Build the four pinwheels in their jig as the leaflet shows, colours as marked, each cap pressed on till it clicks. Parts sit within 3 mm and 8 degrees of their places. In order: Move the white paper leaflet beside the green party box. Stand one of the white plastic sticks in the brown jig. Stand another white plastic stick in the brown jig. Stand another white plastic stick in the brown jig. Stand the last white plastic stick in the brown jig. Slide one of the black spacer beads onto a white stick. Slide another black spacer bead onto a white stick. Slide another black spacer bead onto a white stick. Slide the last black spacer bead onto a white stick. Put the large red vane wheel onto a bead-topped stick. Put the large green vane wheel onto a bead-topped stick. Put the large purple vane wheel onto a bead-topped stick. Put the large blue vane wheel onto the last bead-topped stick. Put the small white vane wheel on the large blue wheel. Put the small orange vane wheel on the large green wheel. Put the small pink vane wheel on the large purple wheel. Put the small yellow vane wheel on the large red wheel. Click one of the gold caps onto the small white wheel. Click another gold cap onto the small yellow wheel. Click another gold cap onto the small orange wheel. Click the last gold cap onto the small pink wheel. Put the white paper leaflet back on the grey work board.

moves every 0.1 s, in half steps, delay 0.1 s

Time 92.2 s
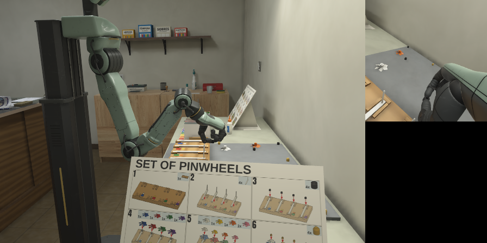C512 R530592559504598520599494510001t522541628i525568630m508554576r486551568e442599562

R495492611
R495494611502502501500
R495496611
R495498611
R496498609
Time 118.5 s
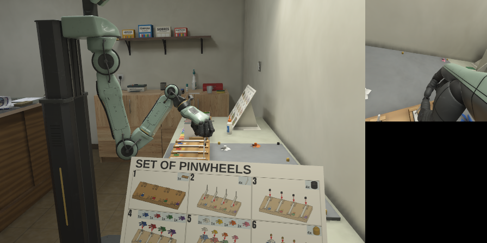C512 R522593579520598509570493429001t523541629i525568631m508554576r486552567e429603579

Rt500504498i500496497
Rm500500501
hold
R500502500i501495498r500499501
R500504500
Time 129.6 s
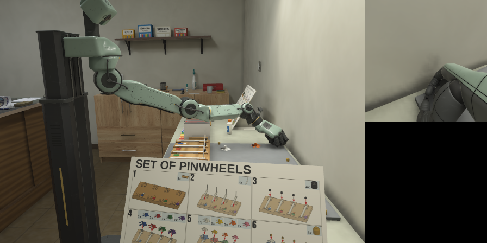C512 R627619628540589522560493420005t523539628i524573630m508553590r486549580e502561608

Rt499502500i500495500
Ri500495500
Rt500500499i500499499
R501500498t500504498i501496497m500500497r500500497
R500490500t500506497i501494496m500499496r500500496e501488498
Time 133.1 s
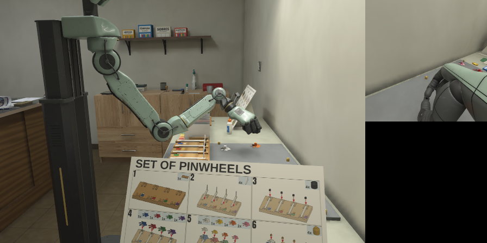C512 R583595599543589516547493412001t523541628i524568631m508554576r486551568e470586593

R411492441499510502500
R412492439499510502500
R412492439499510502500
R410492438499510502500
R410492438499510502500
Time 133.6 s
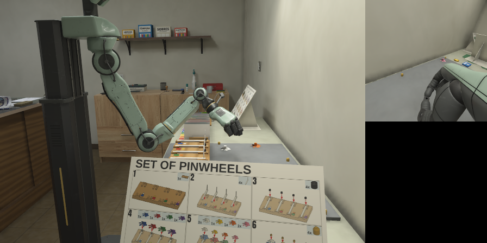C512 R559592583545589512539493408001t523541628i524568631m508554576r486551568e453596585

R412494439499510502500
R412494439499510502500
R412494439499510502500
R418496442499510502500
R422498447499510502500
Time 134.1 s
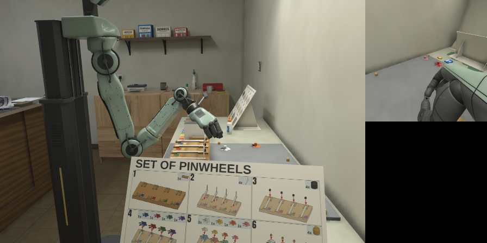C512 R534590567545589509531493405001t523541628i524568631m508554576r486551568e435602579

R436502454499508502500
R451506465499506502500
R469510477499504502500
R484510487t501507497i501493496
R493508496i501494497r500500499
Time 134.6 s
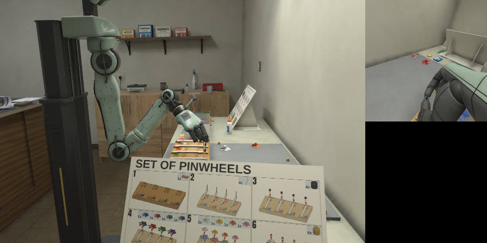C512 R520591557545589506526494404001t523541628i524568631m508554576r486551568e421604576

R498504499t501503499i501496498m500500499
hold
Rm500499500r500500501
hold
R500504500
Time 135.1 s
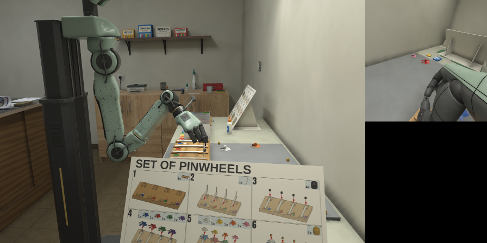C512 R520592557545589506526493404001t523540629i525568631m508554576r486551567e420604576

R501510503
R501512503
R500510500
R500508500
R500510500
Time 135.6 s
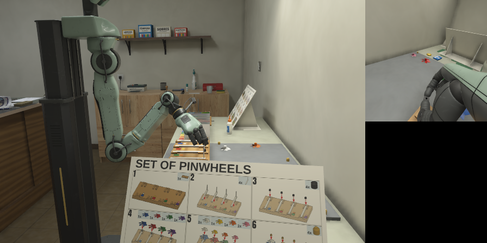C512 R520595557545589506526493404001t523540629i525568631m508553576r486551568e418604575

R500510500
R500510500
R500512500t500504498m500500501
R500514500t500505498i500495498
R500496500m500501500
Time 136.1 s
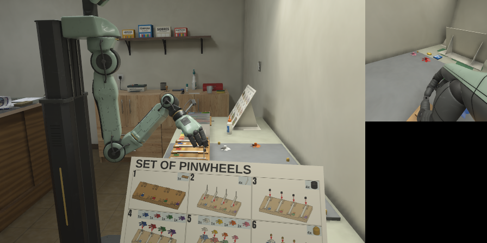C512 R520597557545589506526493404001t523540628i525568631m508553576r486551568e416604575

Ri501496498r500500499
hold
hold
hold
hold
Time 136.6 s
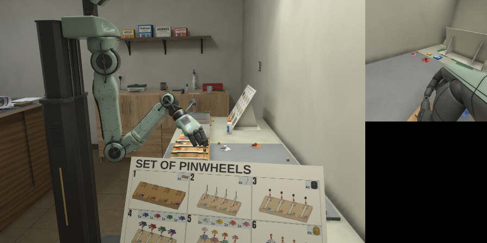C512 R520596557545589506526493404002t523540628i525568631m508554576r486551567e417604575

R500494500t500504498
R500488500r500500501
R500484500
R500486500t501504499
R500490500
hold
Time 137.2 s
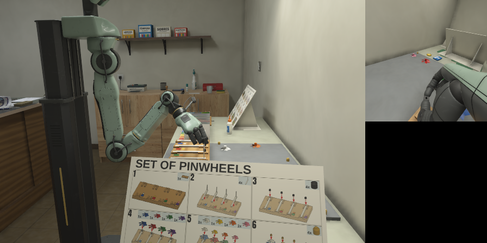C512 R520593557545589506526493404002t523540628i525568631m508554576r486551568e419604575

R500500500
hold
hold
R500504500
R497508501
R497510501
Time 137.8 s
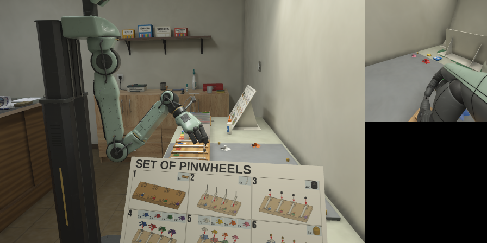C512 R520593557545589506526493404002t523540629i525568631m508554576r486551568e419604575

R500508500
R500508500
R500510500
R500512500
R500510500
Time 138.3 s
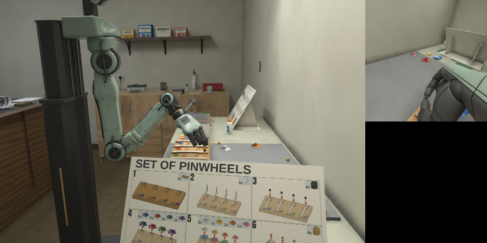C512 R520596557545589506526493404002t523540629i525568631m508554576r486551568e417604575

R500510500
R500510500
R500510500
R500510500
R500510500
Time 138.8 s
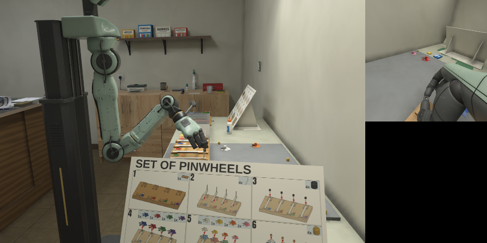C512 R520599557545589506526493404002t523540629i525568631m508554576r486551568e414604575

R500510500
R500510500
R500510500
R500510500
R500510500
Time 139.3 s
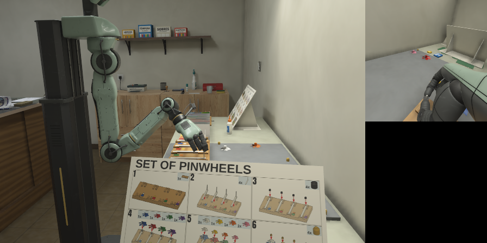C512 R520602557545589506526493404002t523540629i525568631m508554576r486551568e412604575

R500510500
R500510500
R500510500
R500510500
R500510500
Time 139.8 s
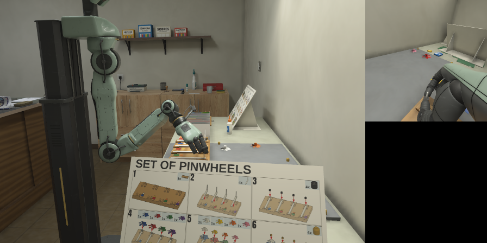C512 R520604557545589506526493404002t523540629i525568631m508554576r486551568e411604575

R500510500
R500510500
R500510500i500497499m500499501
R500510500
R500508500
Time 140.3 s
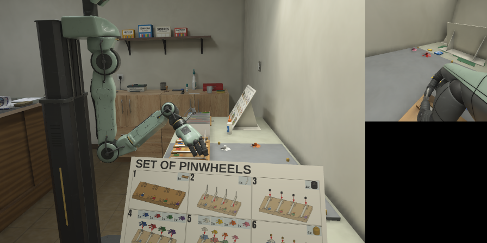C512 R520607557545589506526493404002t523540629i525568631m508554576r486551568e409604574

R500508500
R500510500
hold
hold
hold
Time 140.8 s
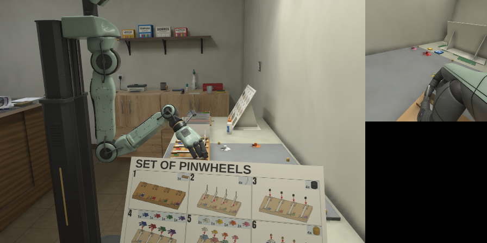C512 R520609557545589506526493404001t523540629i524568631m508553577r486551568e407604574

Rt500502499i500498499
Rt499500500i500499500
Rt500499500i500501500
hold
Rt501499500i500501500
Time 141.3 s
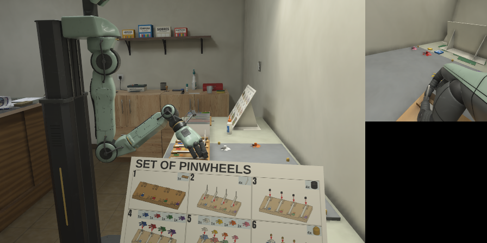C512 R520609557545589506526493404003t523539629i524568632m508553577r486551568e407604574

Rt501499500i500502500
R500492500t500494501i499506500m500500501
R497484501t500492501i499509499m500499506r500498505
R494478499t499495500m500499508r500499506
R489476494t499500499m500499509r500499506
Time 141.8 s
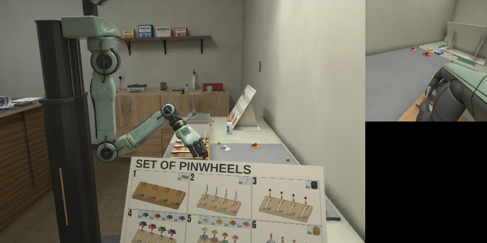C512 R520608557545589506526493404011t523534630i524574631m508553579r486551569e408604574

R478486486499498502500t499503499i500501500m500500507r500499506
R472498476501496503500r500499505
R481504463501496503500r500499504
R498504453499496502500
R516502440499496502500
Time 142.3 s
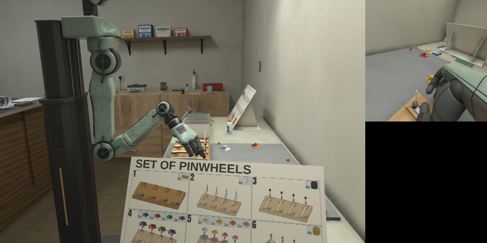C512 R515605552544590507528494404012t522535629i523578631m508552589r487549578e405604575

R531498430498496504500r500500501
R545496420496496503500
R552496412496496503500
R554496408499496502500
R554498408499496502500
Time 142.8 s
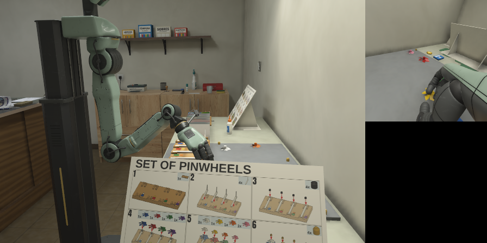C512 R523605532541591508533494406011t522535629i523578631m508552589r487549580e417604574

R554500408496496503500
R555498409496496503500
R556498408496498503500
R556498408497498501500
R557500410497496501500
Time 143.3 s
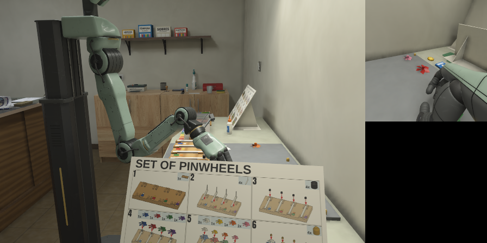C512 R538605507537592509537494407011t522535629i523578631m508552589r487549580e437601563

R557498410496496503500
R557500410496498503500
R556500412497498501500
R555502418497496501500
R550502424497496501500
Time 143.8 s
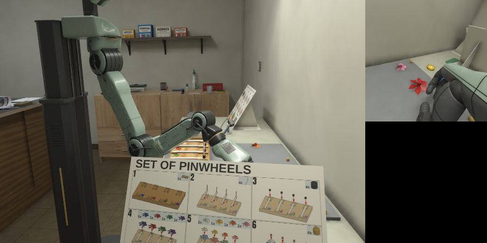C512 R553605482535593510541495409011t522535629i523578631m508552589r487549580e453592547

R543504441497498501500
R534508457
R524510477
R515510490498500499500
hold
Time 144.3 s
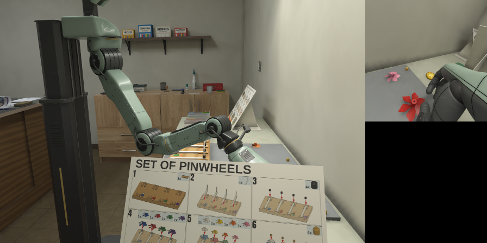C512 R563607467533594510543495410011t522535629i523578631m508552589r487549580e463583537

R504502502
hold
hold
R504504502
R507510504
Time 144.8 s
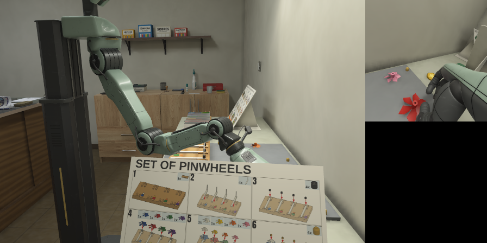C512 R564608467533594510543494410011t522535629i523578631m508552589r487549580e463583537

R512518507
R516526508
R515528510498498499500
R513526509t500501500i500498500
R511522506500500500500i500499500
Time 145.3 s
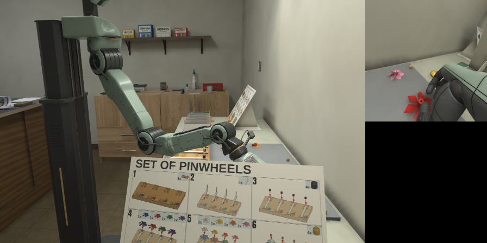C512 R568613469533594509544493410011t522535629i523578631m508552589r487549580e464583538

R507516504t500503499i500497499m500500498r500500498
R505510503t500502500i500497500m500500501r500499500
R504506502t500504500i501495500
R502502501i501496500r500500501
Ri501495500
